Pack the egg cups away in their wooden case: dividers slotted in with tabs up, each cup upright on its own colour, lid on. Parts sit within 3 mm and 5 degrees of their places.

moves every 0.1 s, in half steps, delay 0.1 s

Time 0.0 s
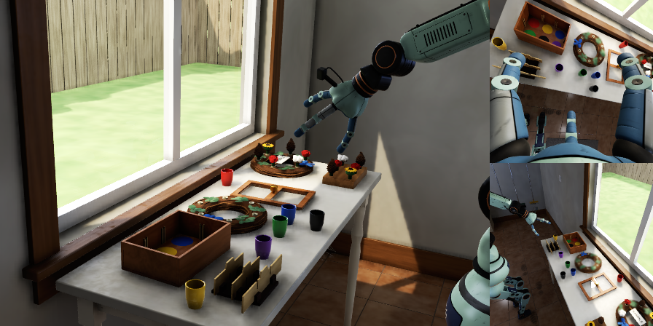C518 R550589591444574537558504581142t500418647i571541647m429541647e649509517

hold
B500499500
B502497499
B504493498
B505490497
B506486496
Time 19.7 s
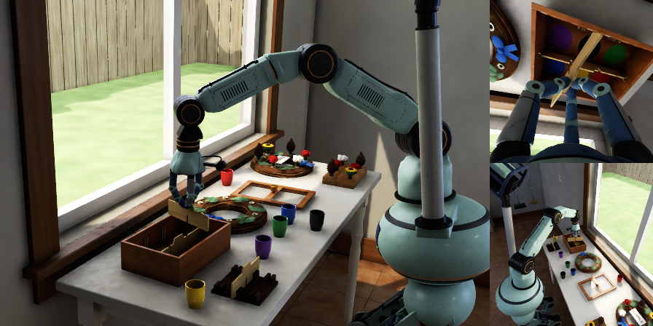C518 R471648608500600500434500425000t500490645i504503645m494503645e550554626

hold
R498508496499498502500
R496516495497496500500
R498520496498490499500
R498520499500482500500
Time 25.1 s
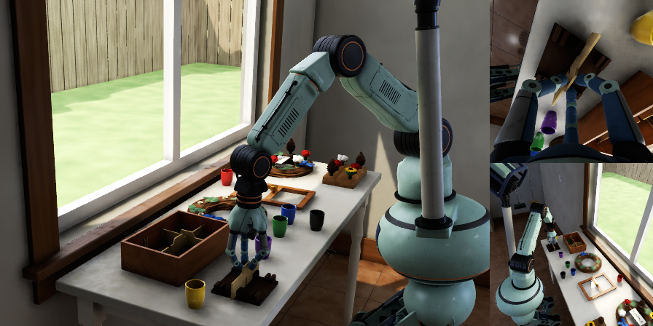C518 R511668563500600500409500541012t500486647i512507647m487508647e562547604

Rt500505500i495497500m504497500
Rt500501500i499499499m504497500
Rm505497500
Rm506497499
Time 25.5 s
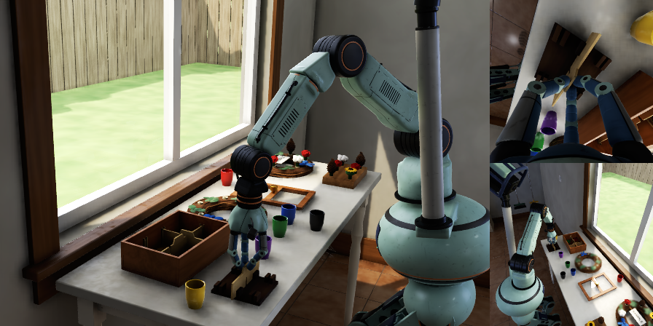C518 R511667563500600500409500541006t500488648i509506647m490506647e562546604

Rt500503499i499499499m504497499
R498496499t500515492i484490490m516490489
R500488500t500527483i470482475m528483474
R500466500t500534474i463478462m536478460
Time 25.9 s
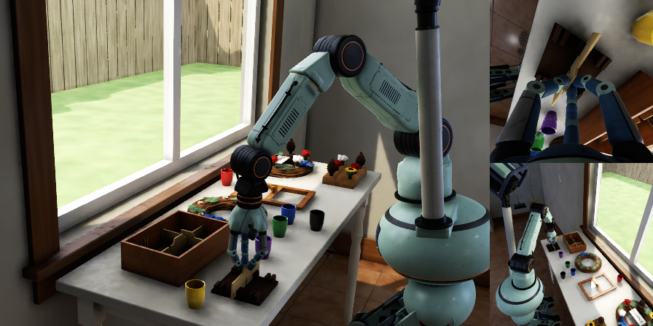C518 R511667563500600500409500541001t500489647i506505646m495504647e563546604

R499442502500502500500t500532475i465479463
R491416506500514500500t500532476m534479462
R478400511500528500500i466479464
R456420525501544498500
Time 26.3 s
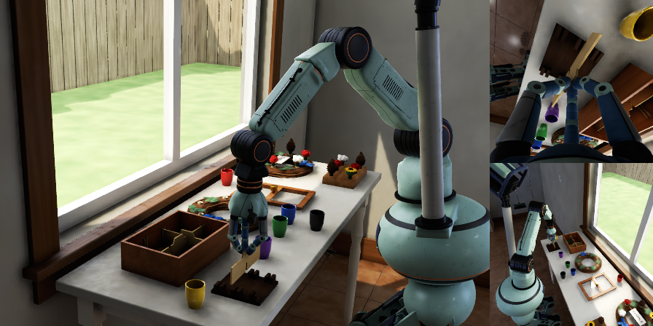C518 R510655564499600500411500545000t500491646i505504645m495504646e566541607

R434452539501558498500
R424478542498564499500
R425490541500564500500
R431496540500564500500
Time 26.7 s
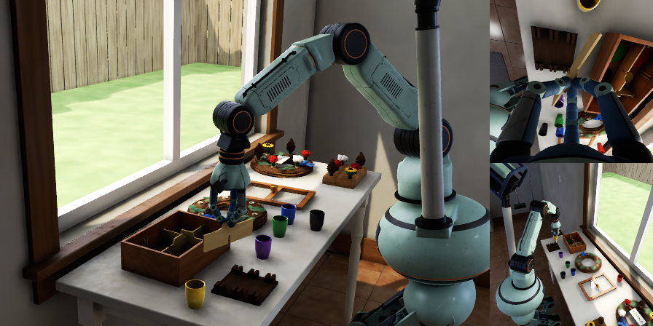C518 R497643571500600499435500576000t500491646i505504645m495504646e564541611

R432498538500564500500
R429500538500564500500
R427504542500564500500
R419510546500564500500
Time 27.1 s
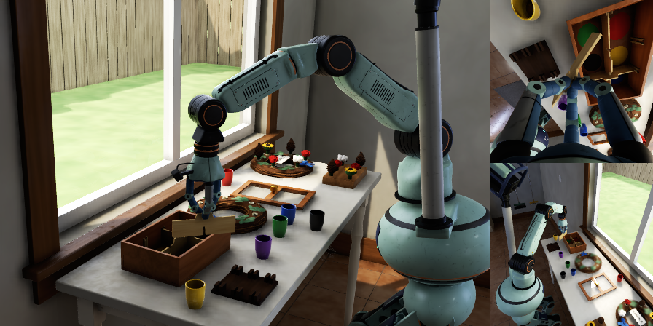C518 R480642580501600500483500599000t500491646i505504645m495504646e554552614

R416516546502560501500
R429520538502542501500
R448522529500524503500
R472518515499510502500
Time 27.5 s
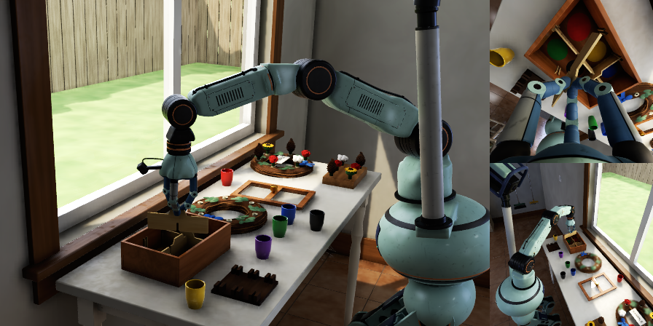C518 R465646589501600500521500598000t500491646i505504645m495504646e545568616

R492514504
R498508499
hold
R500500500502500501500
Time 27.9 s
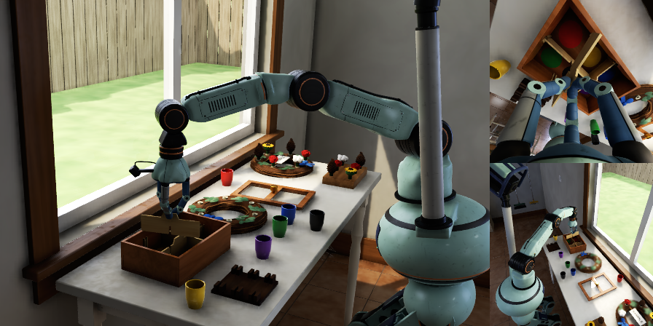C518 R462648590500600500523500597000t500491646i505504645m495504646e544570616

hold
R500500500
hold
R500502500
R500506500500500503500
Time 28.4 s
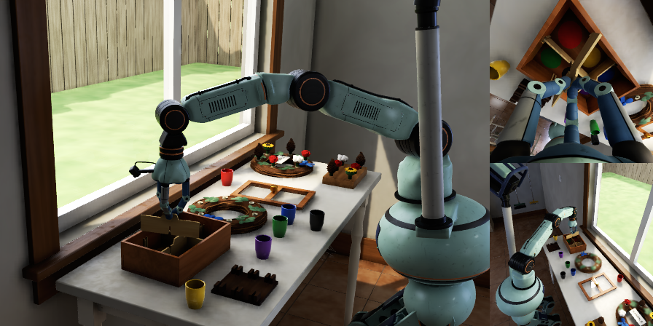C518 R462649591500600500524500597000t500491646i505504645m495504646e544570616

R500512500
R501516498502506501500
R500518500502516501500
R500516500500526500500
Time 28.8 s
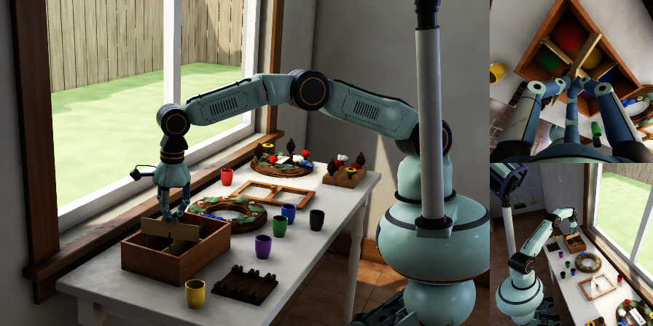C518 R462652591498600501529499596000t500491646i505504645m495504646e545570615

R502512501500530500500
R501508498500524500500
R501508498500514500500
R500512500500506500500
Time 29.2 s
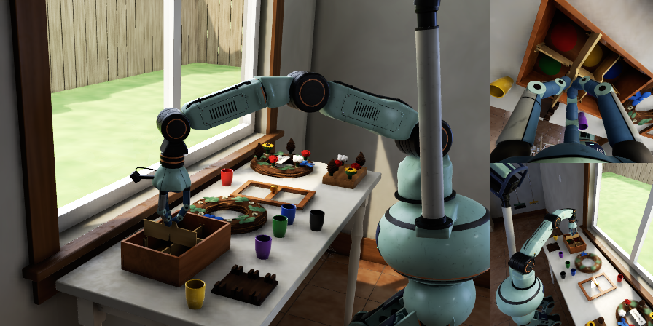C518 R463654590499600502545499589000t500491646i505504645m495504646e544571615

R500516500
R500522500
R500530500
R500536500
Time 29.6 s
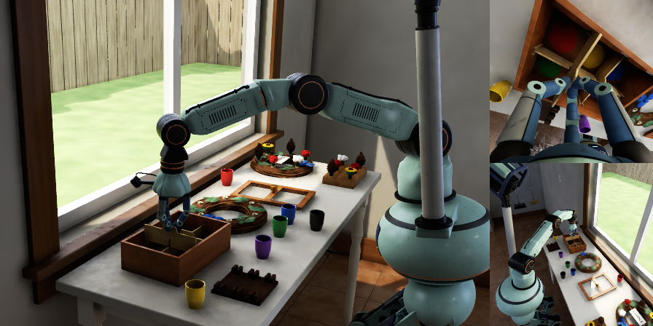C518 R463659590499600502546499589000t500491646i505504645m495504646e544573615

R500538500
R500534500
R500530500
R500522500
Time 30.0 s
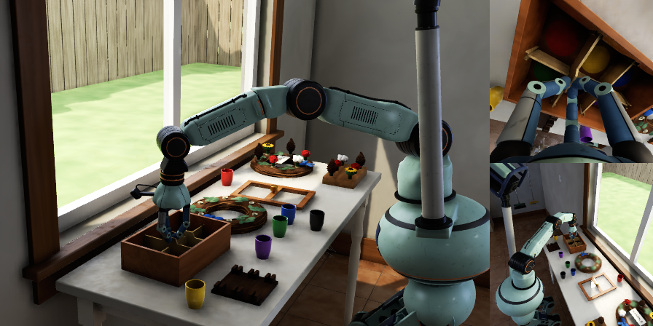C518 R463666590499600502545499589000t500491646i505504645m495504646e542577615

R499514502
R499506502
hold
hold
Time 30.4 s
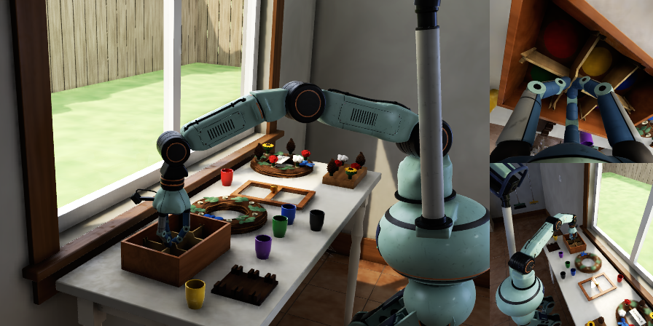C518 R463668591499600502545499589000t500491646i505504645m495504646e542578615

Rt500517490i480488485m520487484
R500500500t500499500i499500500m501500500
R500496500t500498500i502501500m498501500
R500490500t500496500i503502500m497502500
R500474500t500491500i509505500m490505500
R501456506t500476499i520510501m480511500
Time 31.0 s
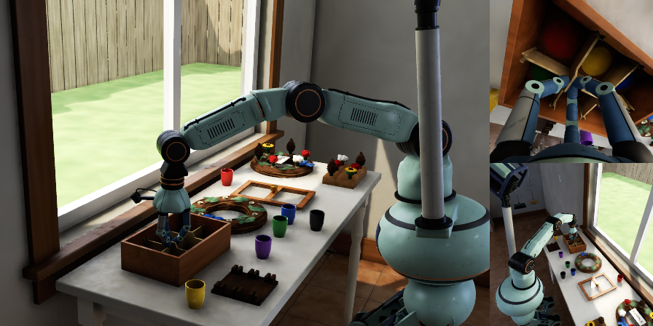C518 R463666591499600502546499589006t500487646i508506645m492506646e543576615

R507438532500496500500t500473500i525513501m475513500
R513428565500488500500t500481500
R520446597500480500500i512506500m488506500
R523472616501474498500t500499500
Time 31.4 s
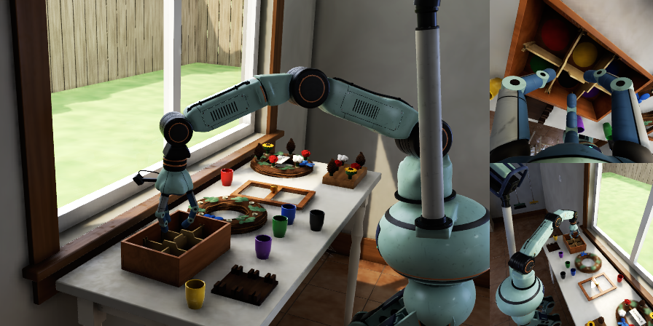C518 R464653600498600501540500592058t500461646i531518646m469518646e547562623

R526488623501470498500
R525492625501468498500
R525492628501464498500
R524492629501462498500
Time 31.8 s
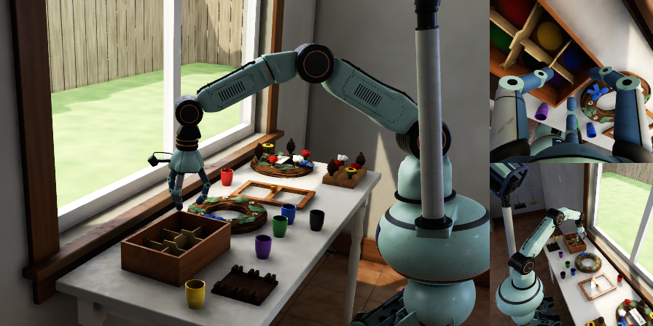C518 R470650627498600501518499598062t500461646i534519646m466520646e551552636

R524492626501460498500
R525494625503458500500
R525494625502456501500
R525496625501456498500
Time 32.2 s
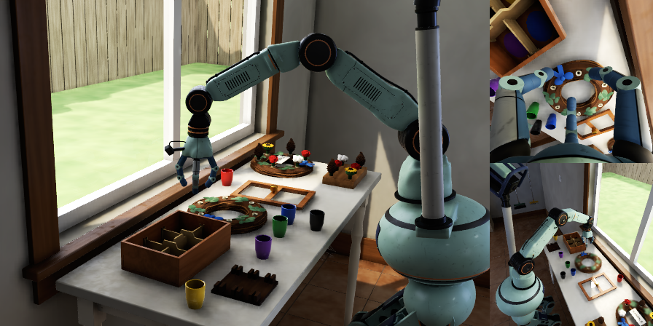C518 R475649654498600501488499599062t500461646i534519646m466520646e555548649

R524498626501454498500
R524502626501454498500
R525502625503456500500
R525502625503456500500
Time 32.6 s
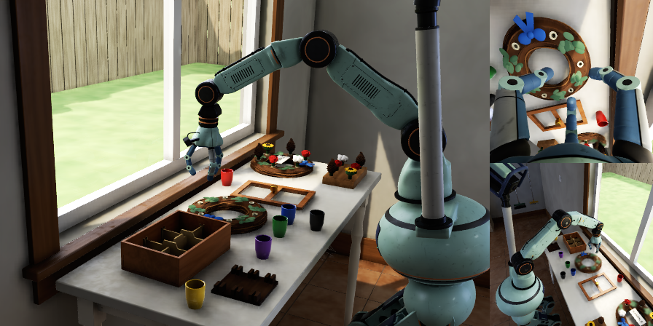C518 R481649682499600500455500590062t500461646i534519646m466520646e558549661

R525504625501456498500
R524508626501458498500
R524512626501460498500
R525512625503460500500
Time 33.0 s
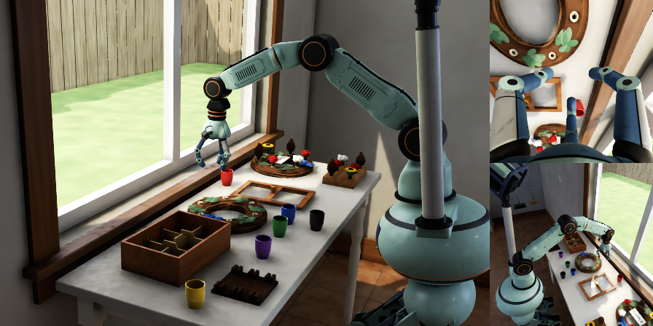C518 R486650709500600500430500571062t500461646i534519646m466520646e559555674

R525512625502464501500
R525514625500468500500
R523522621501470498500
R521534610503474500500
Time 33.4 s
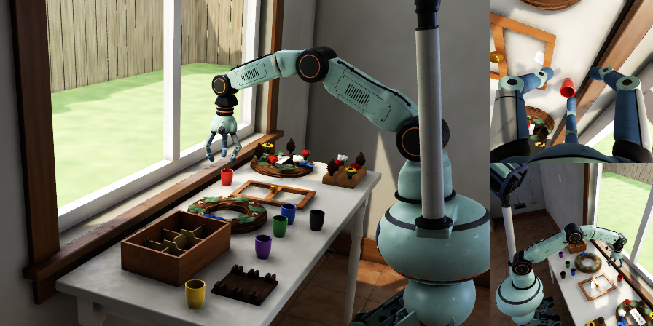C518 R491652733500600499415500553062t500461646i534519646m466520646e559564685

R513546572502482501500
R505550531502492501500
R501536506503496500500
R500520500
